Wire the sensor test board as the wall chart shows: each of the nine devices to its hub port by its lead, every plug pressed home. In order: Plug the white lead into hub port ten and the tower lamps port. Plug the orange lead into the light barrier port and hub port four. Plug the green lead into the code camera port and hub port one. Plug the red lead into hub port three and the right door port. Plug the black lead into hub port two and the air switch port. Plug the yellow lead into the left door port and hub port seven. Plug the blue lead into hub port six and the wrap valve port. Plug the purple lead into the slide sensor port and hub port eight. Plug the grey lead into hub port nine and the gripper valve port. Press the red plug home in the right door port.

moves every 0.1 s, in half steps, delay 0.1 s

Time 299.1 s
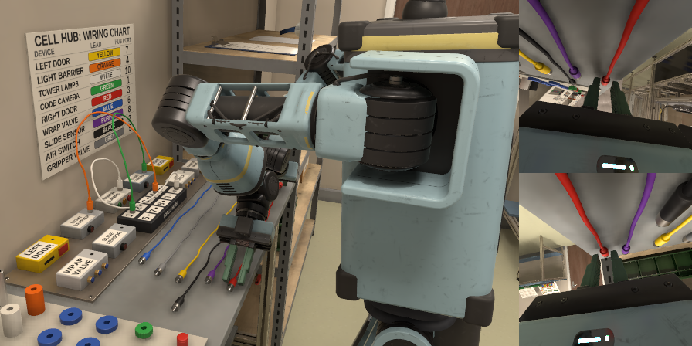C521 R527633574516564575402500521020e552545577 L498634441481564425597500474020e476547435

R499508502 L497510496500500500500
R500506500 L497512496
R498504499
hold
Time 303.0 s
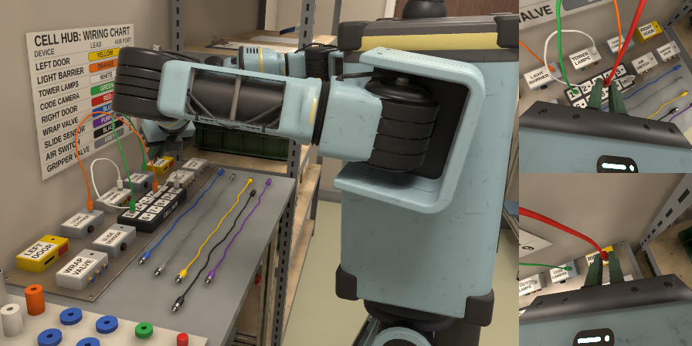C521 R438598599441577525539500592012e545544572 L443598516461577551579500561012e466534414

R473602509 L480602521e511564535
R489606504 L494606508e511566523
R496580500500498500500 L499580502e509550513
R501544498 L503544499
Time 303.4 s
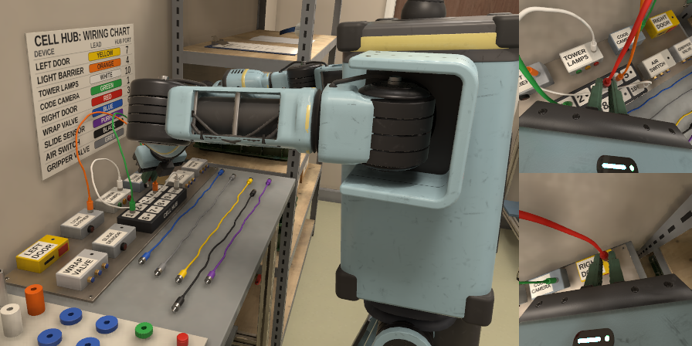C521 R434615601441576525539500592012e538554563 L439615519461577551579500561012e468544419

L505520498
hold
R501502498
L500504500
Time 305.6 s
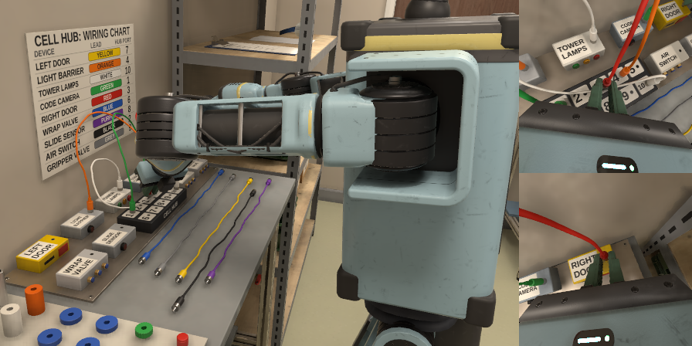C521 R434623600440576525538499592012e533560554 L440623519460576552579500561012e470551420

hold
hold
hold
L499522502
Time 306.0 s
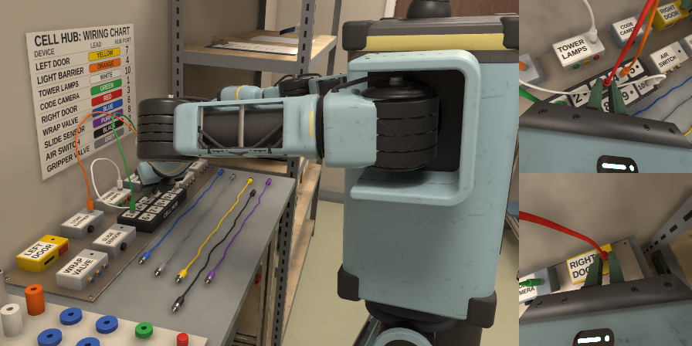C521 R434624600439575526538499592012e531561551 L440623519459575553579500561012e470552420

L499512502
L499504502
L499498502
L499496502
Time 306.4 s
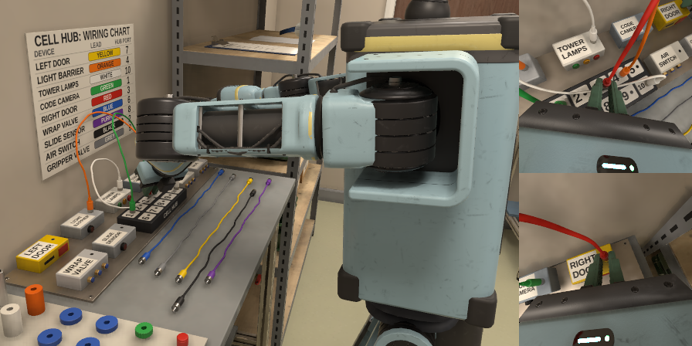C521 R434624600440576525538500592012e531561551 L440623519460576552579500561012e469552420

hold
hold
hold
hold
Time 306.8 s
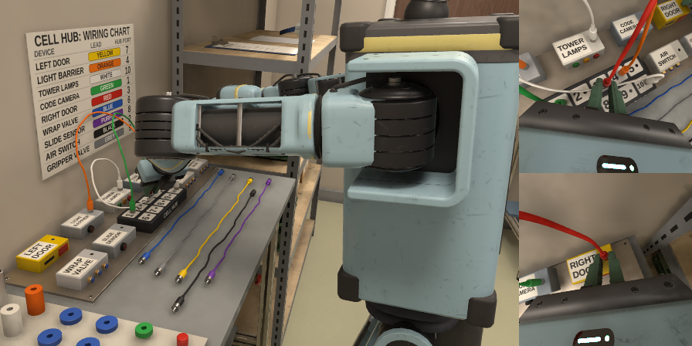C521 R434624601440576525538500593012e531561552 L441622519461577551579500561012e469551420

hold
L494504504
L493508505e503496508
Re505506503 L495508506
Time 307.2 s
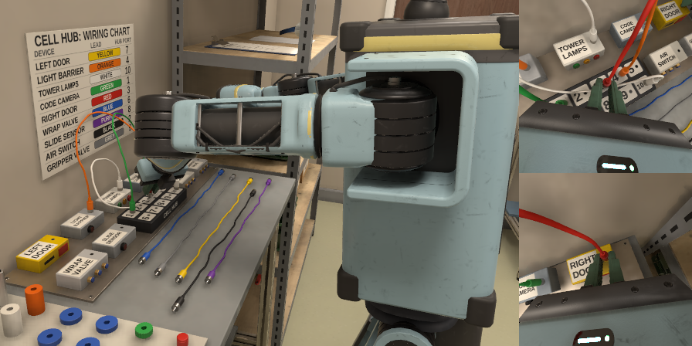C521 R434624601440576525538500593012e531561551 L440621519461577551579500561012e469550420

Re507506508
Re504506502
Re501508494
Re499508493 L495504502
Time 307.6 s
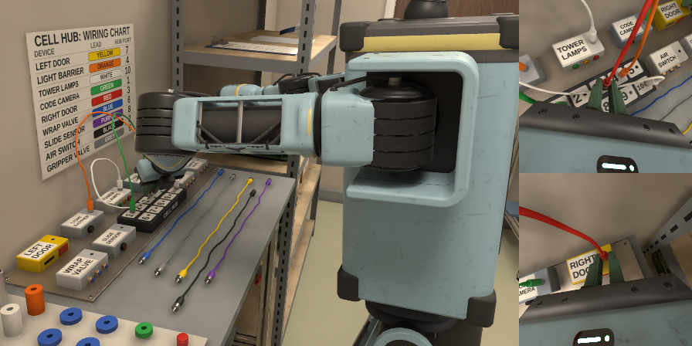C521 R434624601440576525538500592012e531561553 L440622519461577551579500561012e469550421

Re499506493
Re499506493
hold
L496508503
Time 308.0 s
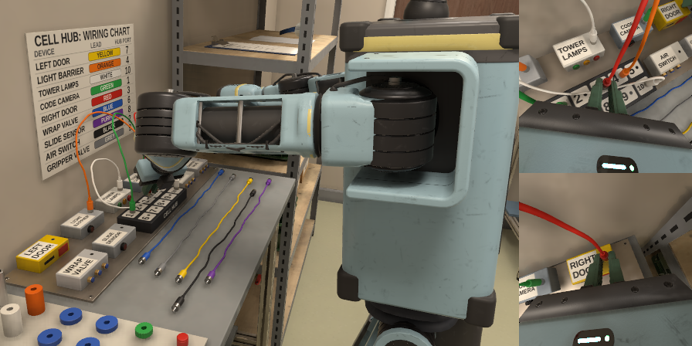C521 R434624601440576525538500592012e531561552 L440622519461577551579500561012e469550421

L496510503
L496512503
L496512503
L497514501
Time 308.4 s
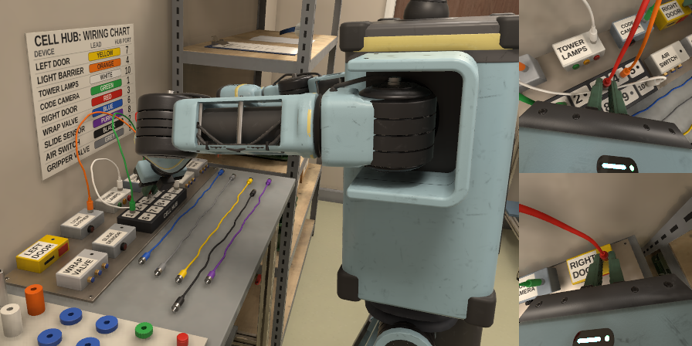C521 R434624601440576525538499592012e531561552 L440623519461577551579500561012e470550421

hold
L498512499
hold
L498512499
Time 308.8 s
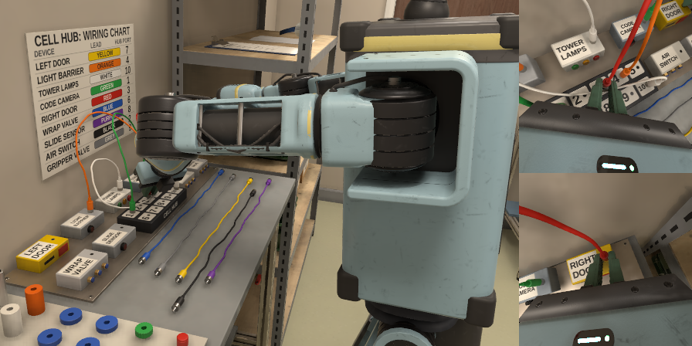C521 R434624601440576525538500592012e531561552 L440623520461576552579500561012e470551421

L498512499
L499512497
L498514499
hold
L497514501
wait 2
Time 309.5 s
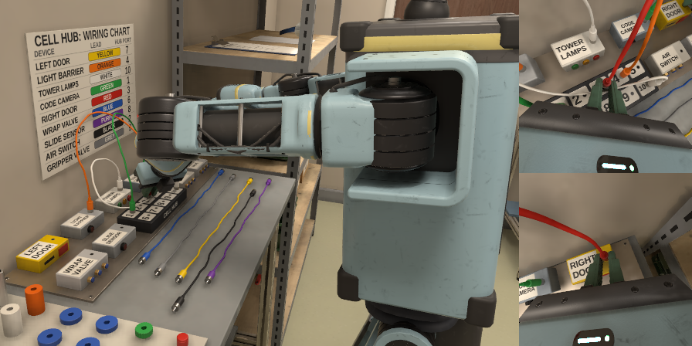C521 R434624601440576525538500592012e531561552 L440624520460576552579500561012e470552421

hold
L497514501498502499500
L497516501
L497518501500500500500
L497520501
hold
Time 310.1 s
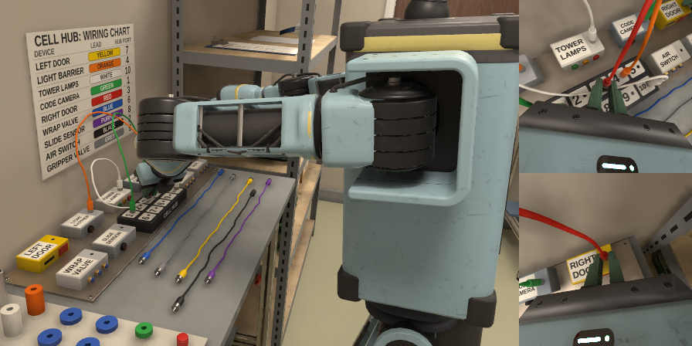C521 R434624601440576525538499592012e531561552 L440624520460575552580500560012e470552421

L497518501499500497500
L496518503
L496518503500500500500
hold
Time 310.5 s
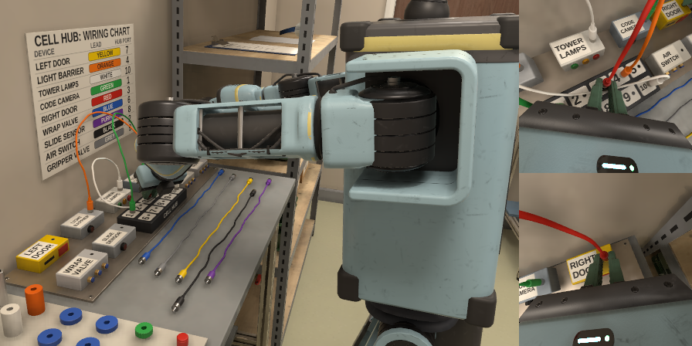C521 R434624601440576525538499592012e531561552 L440625520460575553580500560012e470553421

L497518501
L497520501
R496506504500500500500 L496504504500500500500
hold
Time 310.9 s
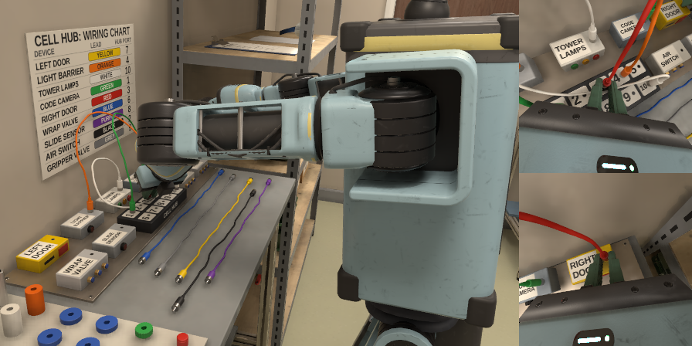C521 R434624601440576525538499592012e531561552 L440625520459574554580500560012e470553420

hold
hold
R496506503
R496502503
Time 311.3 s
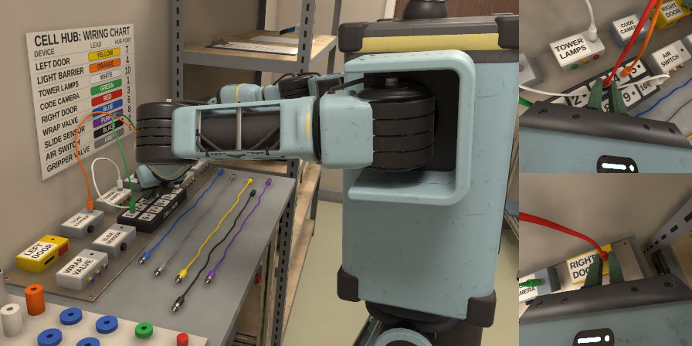C521 R434624601440577525538500593012e531561553 L440625520459574553580500560012e470553420

R496490504 L496502503
R496484504
hold
R496490504503500504515 L496502503502500501514
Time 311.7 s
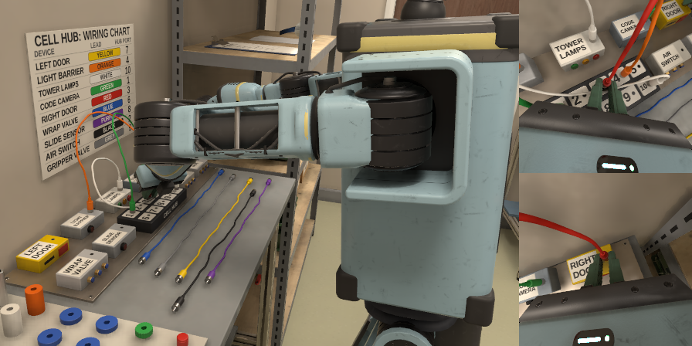C521 R433624601441577524538500593012e533560556 L440625520460575553580500560012e469553420

R496494504503500504508 L496504504502500501508
L499510502
hold
R502496501 L502496496
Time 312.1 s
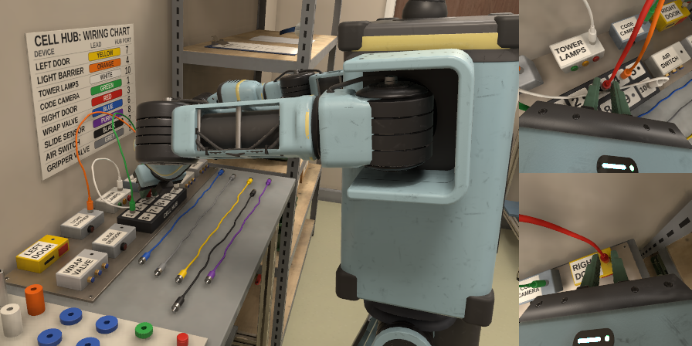C521 R433622601440576525538499593020e533559556 L439625520460574554580500560020e470553420

R509480496 L507480490
R517468493 L512468486
R521460493 L514458485498500499500
R530440486502498496500 L517440475495502497500e485450472
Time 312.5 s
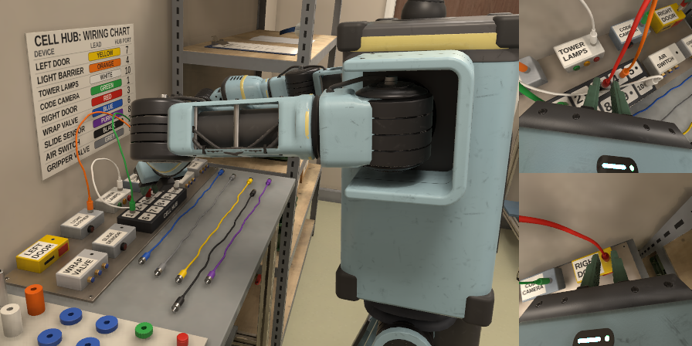C521 R434618600440576525538499593020e538555563 L440620518459574554580500560020e468551417

R537418476505494491500e546432555 L522418466492504498500e484428465
R545418469510484480500 L524420456479508496500
R549434464514472467500 L530434450466514492500
R549454464518468460500 L531454448461518489500
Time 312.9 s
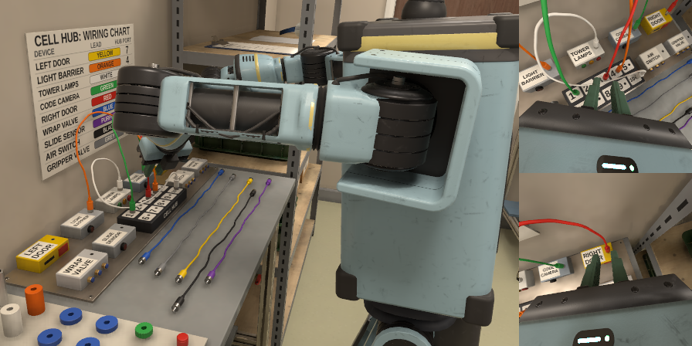C521 R442602596444579525533493594020e548542574 L444604511462578549582504557020e465537411

R548466464521468459500 L530466446458518490500
R550476458521466459500 L530476441458518490500
R553482457518468460500e496464496 L531484439458518490500
R556490456519468458500e493466492 L531492435458518490500
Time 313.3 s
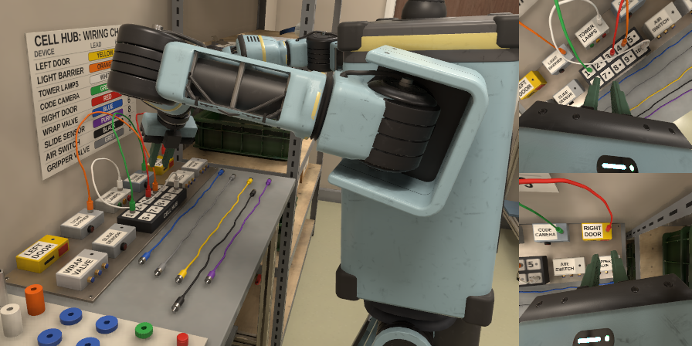C521 R453593587462589526505473596020e549534576 L451596499472592528589514543020e466525409

R557498455521466459500e489474490 L532500433458518490500
R557506453521466459500e490480488 L532508431457518492500
R559512454521468459500e487484487 L533512429457518492500
R560520452519468458500e483490485 L533518427458518490500
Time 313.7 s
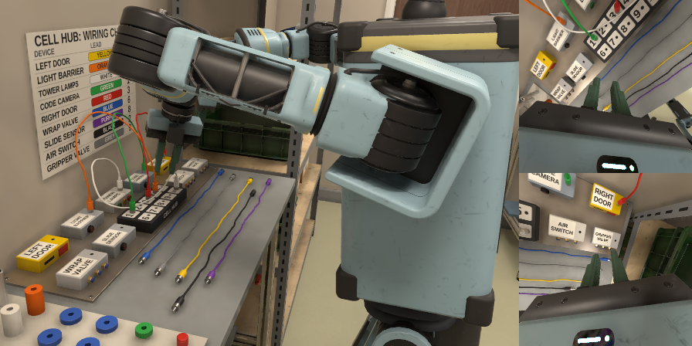C521 R465592577483593533473463589020e548528574 L457595485479598502595520526020e467520409

R561528450519468458500e479494483 L534526423456518489500
R560530452520468461500 L533530422458518490500
R563534451520468461500 L533536421457518492500
R565544452521468459500 L533542418457518492500e500514513
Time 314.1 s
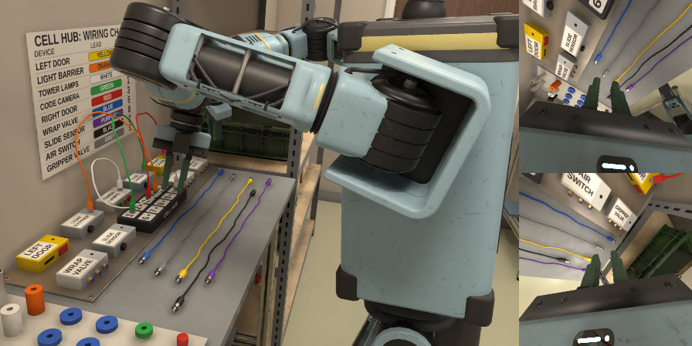C521 R478598567501589545442464573020e544526571 L464600468484595474598518506020e467520411

R562548453520468461500 L532546420460516491500e501518516
R561554455520468461500 L532554420460516491500e500528518
R562560457521468459500 L531560417460518491500
R558568464520470461500 L528566418460518491500
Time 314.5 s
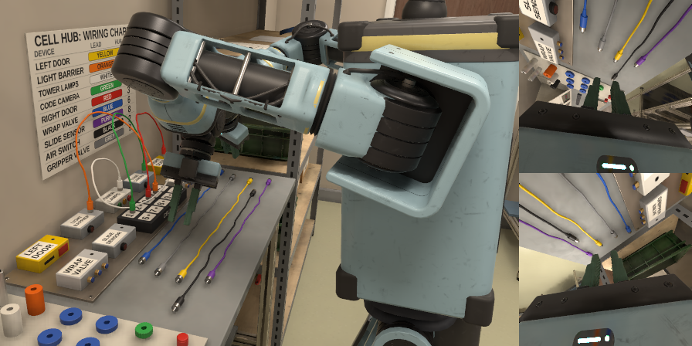C521 R491608556513579559417476551020e538529565 L470610450484584448599512488020e467524414

R552570472519470463500 L523568424459518493500
R539566484515476470500e471544461 L515562440467514494500
R524554497510486480500e480534472 L507550459479508496500
R511530501505494491500 L502530479492504498500
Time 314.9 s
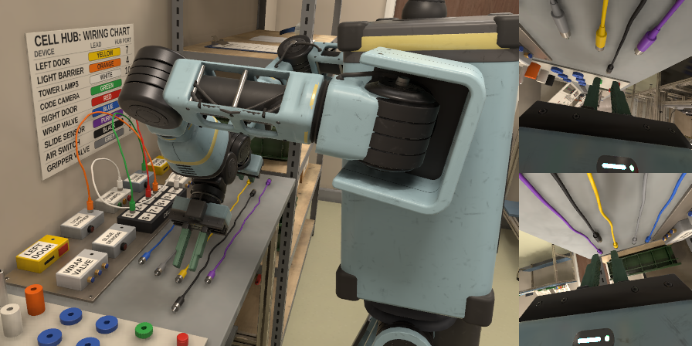C521 R502623550519566573405495529020e530539557 L475624434480567428596501474020e467536419

R504512500
R500502500
hold
hold
